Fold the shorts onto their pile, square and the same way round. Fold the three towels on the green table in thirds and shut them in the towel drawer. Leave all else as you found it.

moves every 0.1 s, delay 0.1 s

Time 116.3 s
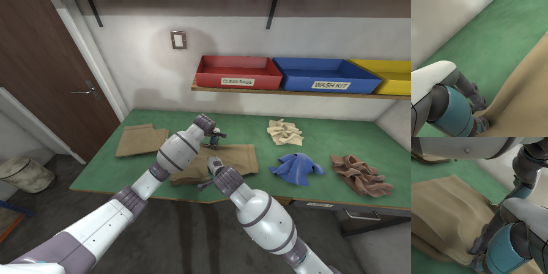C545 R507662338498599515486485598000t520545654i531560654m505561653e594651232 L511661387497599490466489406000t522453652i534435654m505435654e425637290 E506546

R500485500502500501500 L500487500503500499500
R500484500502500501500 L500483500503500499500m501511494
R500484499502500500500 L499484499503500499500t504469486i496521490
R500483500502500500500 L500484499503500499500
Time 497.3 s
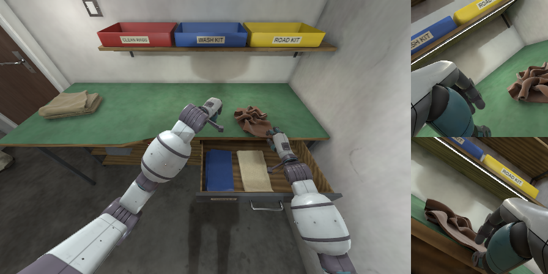C548 R589649374500566575501425566015t522554651i530588654m506590654e601648203 L513616385517588544467547418032t521468653i530416655m506415654e423640272 E500549

Rt500501500i500496500
Rt500504500i500495500m500495500
Rt500505500i500494500m500495500
R500499500m500495500
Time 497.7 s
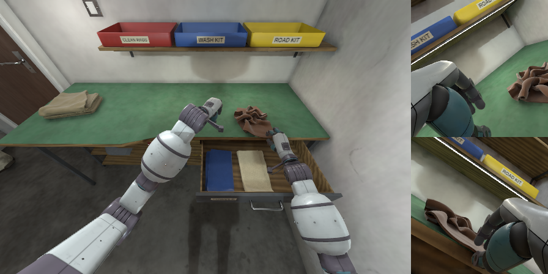C548 R589649374500566575501425566013t522552653i530585655m506586655e601648203 L513616385517588544467547418032t521468653i530416655m506415654e423640272 E500549

R500496499i500495500m500495500
R501492499i500494500m500495500
R502489499i500494500m500495500
R503487500499501500500i500494500m499495500
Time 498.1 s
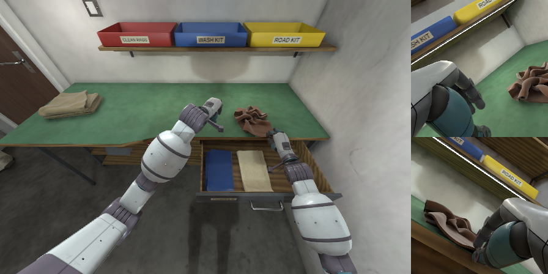C548 R590647373500566575501425566003t522556653i530578655m506580655e602648203 L513616385517588544467547418032t521468653i530416655m506415654e423640272 E500549

R504488503497503499500i500494500m499495500
R506489506496503499500i500494500m500495500
R506491507496503500500i500494500m500495500
R507493507497503500500i500493500m500494500
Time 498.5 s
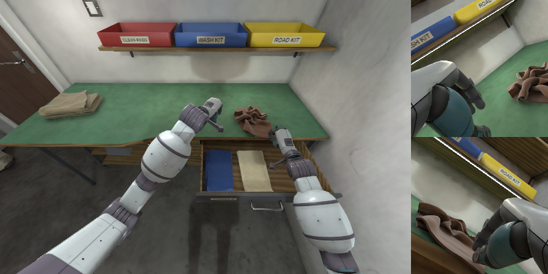C548 R592643375503569573502427569000t522555654i530571655m505574655e603647206 L513616385517588544467547418032t521468653i530416655m506415654e423640273 E500549

R505496506497502500500t500498500i500494499m500494500
R504497505498501500500t500498500m500494500
Rt500501498i500495498m500500499
Rt501507497i500493498m500500499
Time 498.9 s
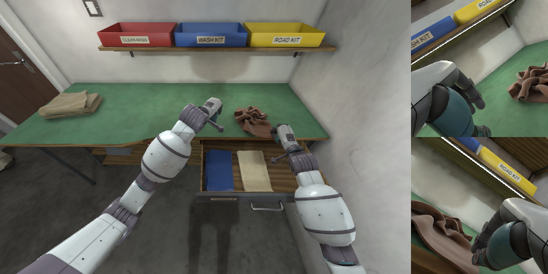C548 R594640377505572570504430571000t521551654i530567655m506567655e604647210 L513616385517588544467547418032t521468653i530416655m506415654e423640272 E500549

Rt502517493i499488495m500498497
Rt505533484i498477489m501491495
Rt505533484i498477489
R500499499t505525489i499483492m501497498
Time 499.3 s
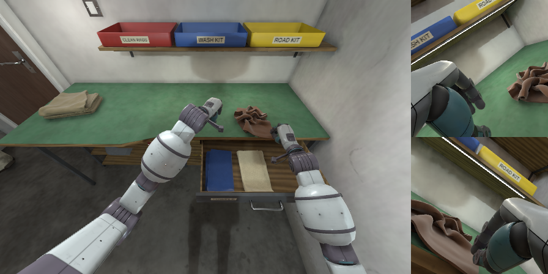C548 R594640377505572570505430571000t520554652i530565655m506565652e604647210 L513616385517588544467547418032t521468653i530416655m506415654e423640273 E500549

R499498497499499500500t502500498i499502498m500510501
R498498496497498500500t502480502i500521501m500522503
R498498495497497500500t501470502i499522501m499526503
R498498495497497500500t500472502i498521500m500517501
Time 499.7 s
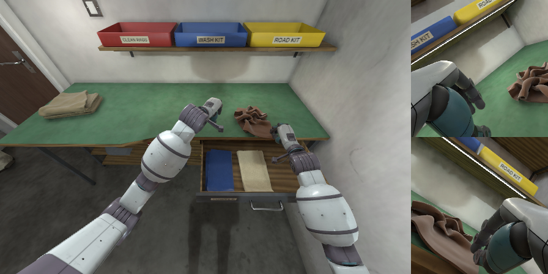C548 R594640376504573568503432573000t521553651i531569654m506573653e606646209 L513616385517588544467547418032t521468653i530416655m506415654e423640272 E500549

R498499495496497500500i498512499m500509500
R497500496496498501500
R498502498497498500500
R498507499497499500500t500499500
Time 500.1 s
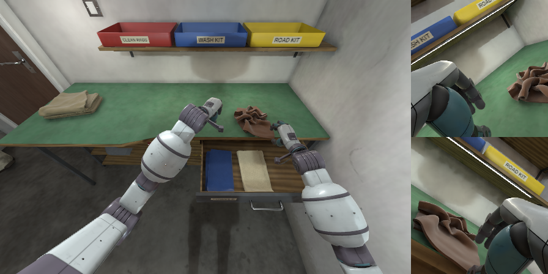C548 R593640374501576565501435576045t521525653i530591654m506591654e613642209 L513616385517588544467547418032t521468653i530416655m506415654e423640273 E500549

R499511499496499500500t500499500
R499514499496500500500
R500514500497500500500
R499514502498500500500
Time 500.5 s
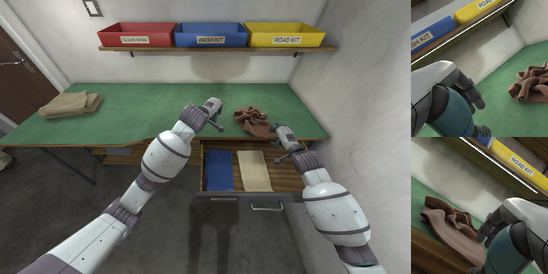C548 R592644373501579561500439579047t521524653i530592654m506592654e615641209 L513616385517588544467547418032t521468653i530416655m506415654e423640272 E500549

R499511505498500500500
R499508509
R500504512
R500502513
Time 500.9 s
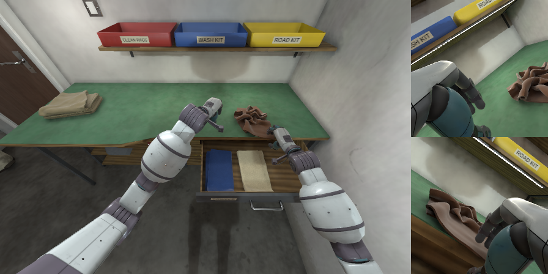C548 R591649375500581559500441581047t521524653i530592654m506592654e614642211 L513616385517588544467547418032t521468653i530416655m506415654e423640273 E500549

R500500511
R500500508
R500500506
R500500504
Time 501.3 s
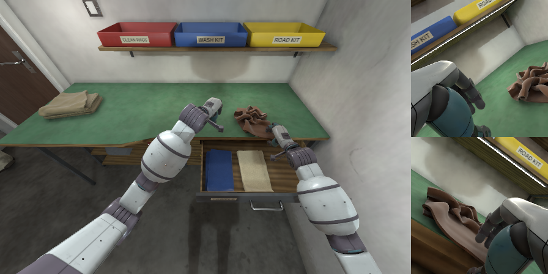C548 R592649380500581559500441581047t521524653i530592654m506592654e613642216 L513616385517588544467547418032t521468653i530416655m506415654e423640272 E500549

hold
hold
R500500500
R500503500
R500505500
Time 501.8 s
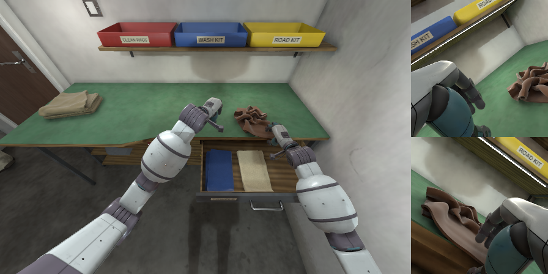C548 R591649381500581559500441581047t521524653i530592654m506592654e613642217 L513616385517588544467547418032t521468653i530416655m506415654e423640272 E500549

hold
R500501500
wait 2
R500501500
R500503500
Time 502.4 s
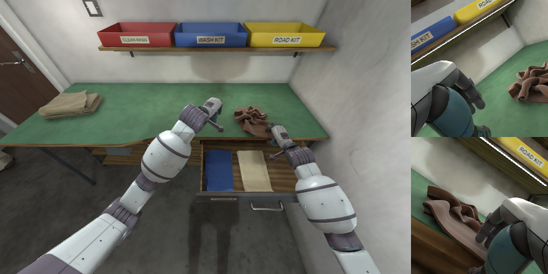C548 R591650381500581559500441581047t521524653i530592654m506592654e613642217 L513616385517588544467547418032t521468653i530416655m506415654e423640272 E500549

hold
R500502500
Ri500500501
R500502500
R500503500
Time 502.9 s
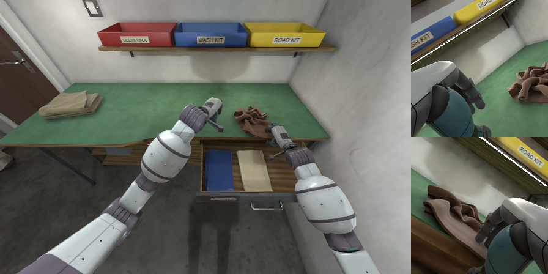C548 R591651381501581559500441581047t521524653i530592654m506592654e613642217 L513616385517588544467547418032t521468653i530416655m506415654e423640273 E500549

hold
Ri501499500
hold
Rm499498500
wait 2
R500503500i500499499
R500503498
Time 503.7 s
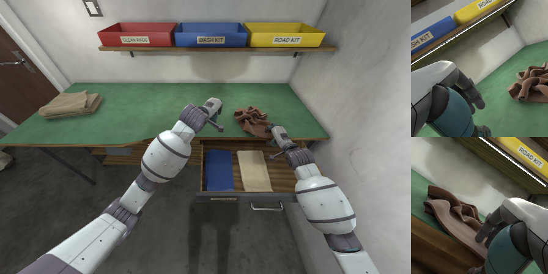C548 R591651381500581559500441581047t521524653i530592655m505592655e612642216 L513616385517588544467547418032t521468653i530416655m506415654e423640273 E500549

R500503496m500498500
R501502495
R501502495m501496499
R501502495
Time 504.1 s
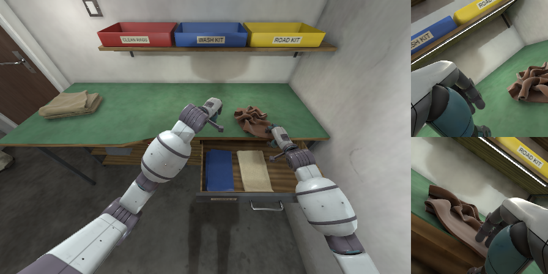C548 R592651379500581559500441581049t521524653i530593654m505595655e613642215 L513616385518588544467547418032t521468653i530416655m506415654e423640272 E500549

R500502495i499497500m501494498
R500502495
R500502494m500493498
R500503494i500497500
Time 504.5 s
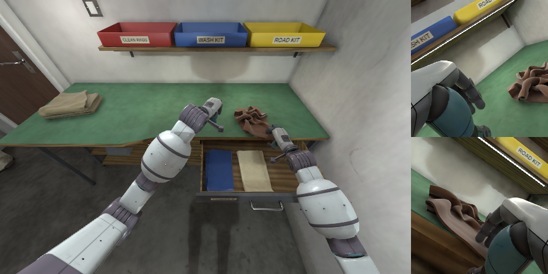C548 R592651378500581559500441581048t521524653i529593654m506593655e613642213 L513616385518588544467547418032t521468653i530416655m506415654e423640272 E500549

R500503494m500494499
R500503495
R501502495
R501502494i500496500
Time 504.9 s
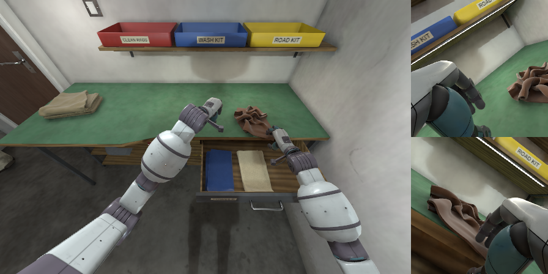C548 R592651376500580559500441580049t521524653i530593655m506593655e613642211 L513616385518588544467547418032t521468653i530416655m506415654e423640273 E500549

R501503494i500495500m500493498
R500503494
R500503494
R500503494m500493498
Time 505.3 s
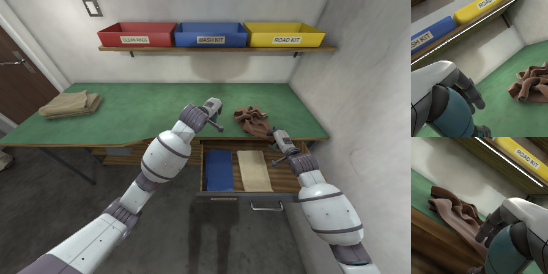C548 R592651374500580559500441580048t521524653i530593655m506592654e613642209 L513616385518588544467547418032t521468653i530416655m506415654e423640272 E500549

R501502495i501495498
Ri501494498
hold
Rm500494499
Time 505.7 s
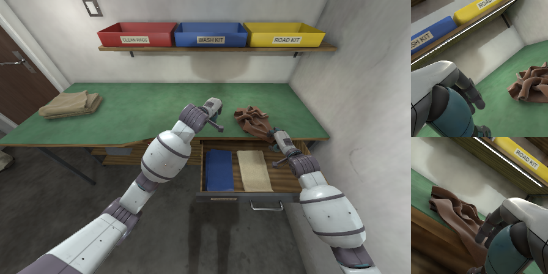C548 R592651372500581559500441581046t521524653i531590654m506591654e613642208 L513616385517588544467547418032t521468653i530416655m506415654e423640272 E500549

hold
Rt500497500i499500500m500497499
R500500499t500494500i499505500m500502499
R500498499t500493500i499508501m500505500
R500500499501500500500i499509501m500505500
R500503499502500500500i500506500m500505500
R501503499503500501500i500502500m500504500
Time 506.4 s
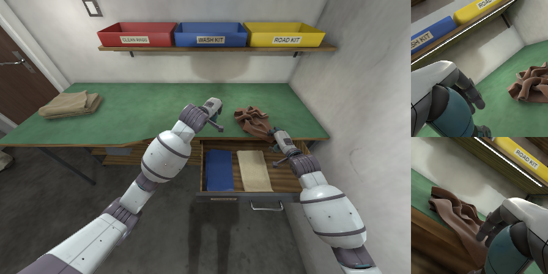C548 R592651372500580559500441580058t521518653i529597655m506595654e613642207 L513616385517588544467547418032t521468653i530416655m506415654e423640272 E500549

R501501499505500501500
R501501499505500500500m500501501
R501501499505500500500
R501501500505500500500
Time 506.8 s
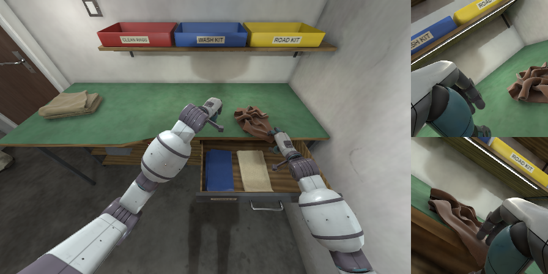C548 R592652372500577564500436577062t521517653i529599655m506599654e611643205 L513616385518588544467547418032t521468653i530416655m506415654e423640272 E500549

R501503501505500500500
R501504502505500500500
R501505502504500500500
R501504503504500500500
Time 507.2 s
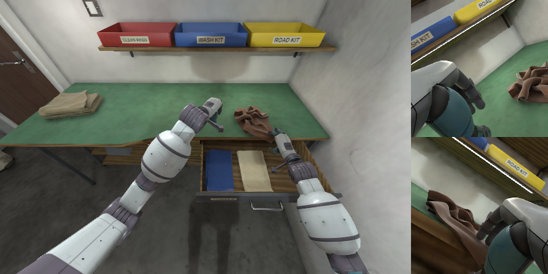C548 R593652372500572569500431572062t521517653i529599655m506599655e607645203 L513616385517588544467547418032t521468653i530416655m506415654e423640273 E500549

R500502505504500500500
R500501508
R500501510
R500500512
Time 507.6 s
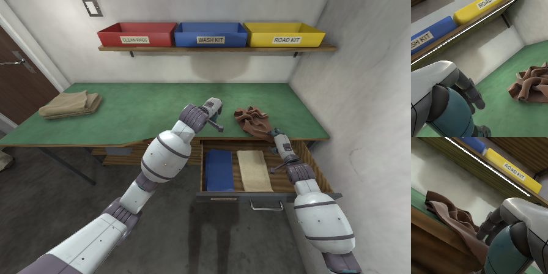C548 R593653375500569573500427569062t521517653i529599655m506599655e605646204 L513616385517588544467547418032t521468653i530416655m506415654e423640273 E500549

R500500512
R500501509i501500500
R500501507
hold
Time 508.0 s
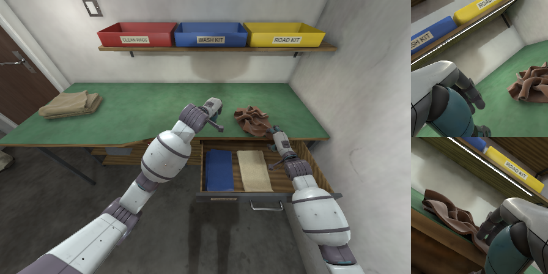C548 R593653379500569573500427569062t521517653i530600655m506599655e605646208 L513616385517588544467547418032t521468653i530416655m506415654e423640272 E500549

Ri500499500
hold
hold
R500497499t500502500i500498500m500497500
R501495497t500505500i500495500m500495500
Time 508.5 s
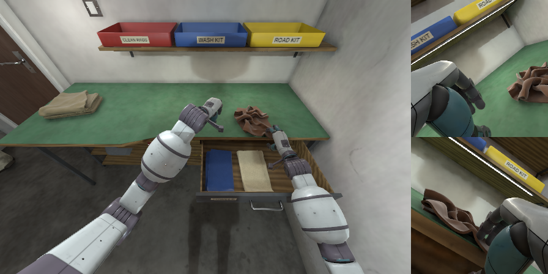C548 R593653380500569573500427569062t521517653i530599655m506599655e605647209 L513616385517588544467547418032t521468653i530416655m506415654e423640273 E500549

R501494496m500494500
R500496496t500505500i500495500m500494500
R500497496t500504500i500495500m500494500
R500497496t500504500i500495500m500494500
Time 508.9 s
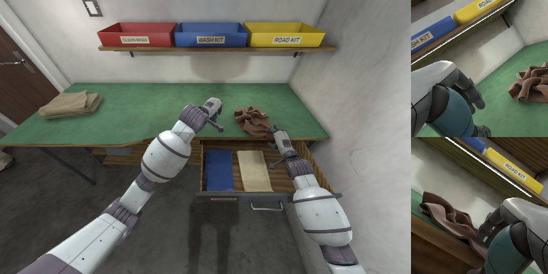C548 R593651378500569573500427569050t521522653i530593655m506592655e606646208 L513616385517588544467547418032t521468653i530416655m506415654e423640273 E500549

R500496496t500504500i500495500m500494500
R500496496t500504500i500495500m500494500
R500497497t500504500i500495500m500494500
R500497497t500504500i500495500m500494500
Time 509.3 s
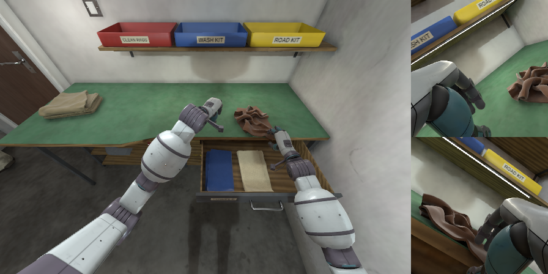C548 R593649377500569573500427569039t521526653i530587655m506585655e606646207 L513616385517588544467547418032t521468653i530416655m506415654e423640272 E500549

R500497497t500504500i500495500m500494500
R500497497t500505500i500495500m500494500
R499497497t500505500i500495500m500494500
R499497497t500505500i500495500m500494500
